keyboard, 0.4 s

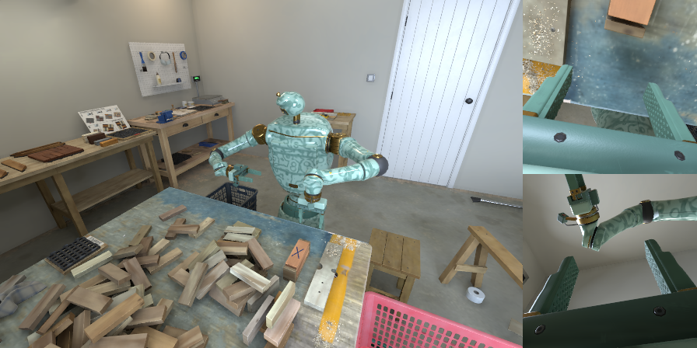R -54 526 1047, 87 0 -49, 49 0 87, 72. L 187 648 829, -1 100 -1, -88 0 47, 77. Base. Camera 1511, -2 44 90, 100 4 0

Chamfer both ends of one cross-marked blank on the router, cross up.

B 30 -2 0.1
